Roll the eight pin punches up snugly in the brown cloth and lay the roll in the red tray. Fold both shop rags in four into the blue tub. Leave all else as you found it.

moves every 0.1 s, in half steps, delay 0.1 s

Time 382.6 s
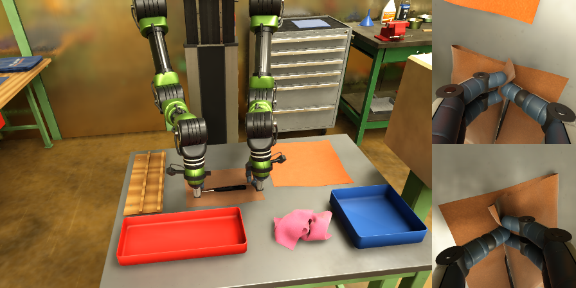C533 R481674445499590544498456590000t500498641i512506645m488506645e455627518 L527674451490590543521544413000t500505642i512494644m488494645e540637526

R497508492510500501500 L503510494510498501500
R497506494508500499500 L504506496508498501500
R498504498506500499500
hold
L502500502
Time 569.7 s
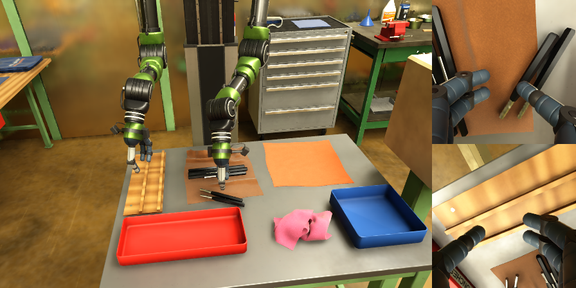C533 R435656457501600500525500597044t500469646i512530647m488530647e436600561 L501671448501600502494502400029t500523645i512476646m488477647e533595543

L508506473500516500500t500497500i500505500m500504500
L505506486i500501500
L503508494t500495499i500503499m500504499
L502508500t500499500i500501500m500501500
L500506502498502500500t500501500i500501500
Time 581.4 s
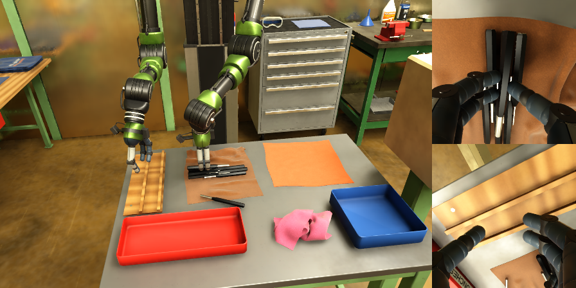C533 R435656457501600500525500597044t500469646i512530647m488530647e436600561 L485672473501600493491507599008t500512645i512488646m488487647e524589533

hold
hold
L504504504
L504510504
L505514506
L502512504
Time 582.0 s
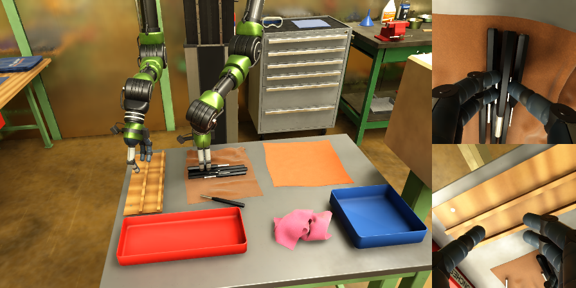C533 R435656457501600500525500597044t500469646i512530647m488530647e436600561 L485672474501600494487507599008t500512645i512488646m488487647e525590533

L502508502
L502504502
hold
hold
hold
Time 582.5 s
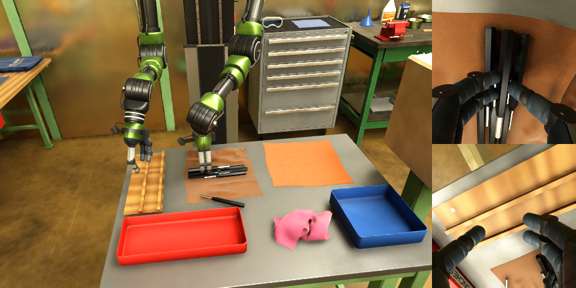C533 R435656457501600500525500597044t500469646i512530647m488530647e436600561 L486674474501600493487507599008t500512645i512488646m488487647e525589533

hold
hold
Lt500491497i500506498m500508497
Lt500496499i500503499m500503499
Lt500501500i500499500m500499500
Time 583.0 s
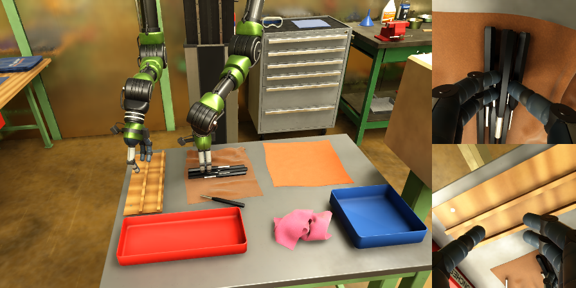C533 R435656457501600500525500597044t500469646i512530647m488530647e436600561 L486674474501600493487507599008t500512645i512488646m488487647e525589533

L500502502t500502500i500498500m500498500
Lt500502500i500498500m500498500
hold
hold
Lt500502500
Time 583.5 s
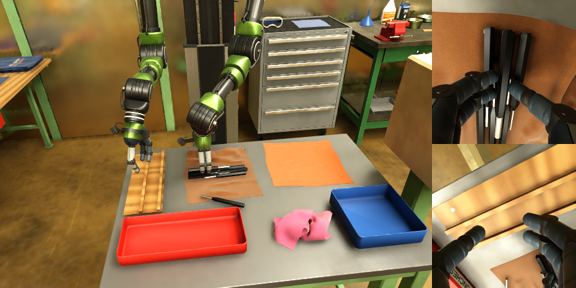C533 R435656457501600500525500597044t500469646i512530647m488530647e436600561 L485674474501600493487507599012t500514645i512485646m488484647e525589533

hold
L502498502t500502501
L502494502t500502501i500501500
L502486502498500500500
L502480502
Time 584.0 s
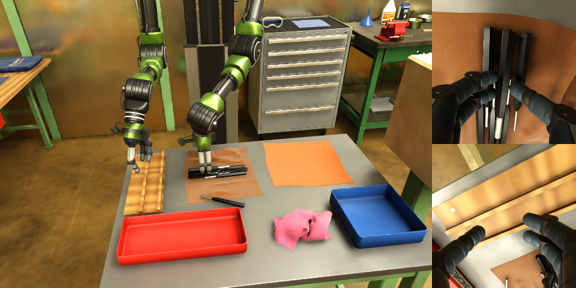C533 R435656457501600500525500597044t500469646i512530647m488530647e436600561 L486674474501600494487507599014t500515645i512485646m488484647e525589533

L502474500496500500500
L502474500t500499500
L502480500m500499500
Li500499500
L502494502t500501500m500500499
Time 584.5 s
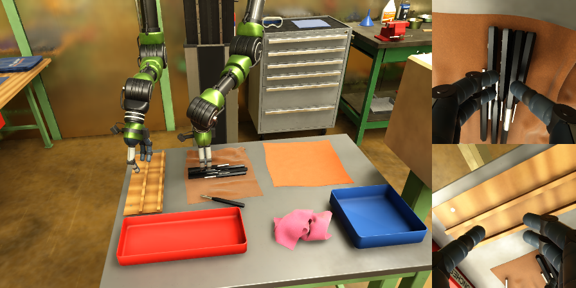C533 R435656457501600500525500597044t500469646i512530647m488530647e436600561 L486670473501600492487508599014t500516645i512486646m488484647e526591535

hold
hold
hold
hold
hold
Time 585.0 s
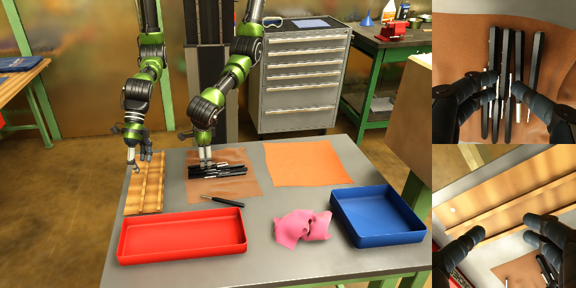C533 R435656457501600500525500597044t500469646i512530647m488530647e436600561 L486670473501600492487508599015t500517645i512485646m488484646e526591535

hold
hold
hold
hold
hold
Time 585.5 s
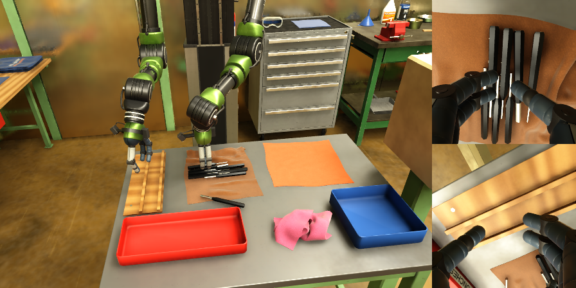C533 R435656457501600500525500597044t500469646i512530647m488530647e436600561 L486670473501600492487508599015t500517645i512485646m488484646e526591535

hold
L500498502498502498500i500499500
L500498502498514498500
L500498504498530496500
L500496504496542496500
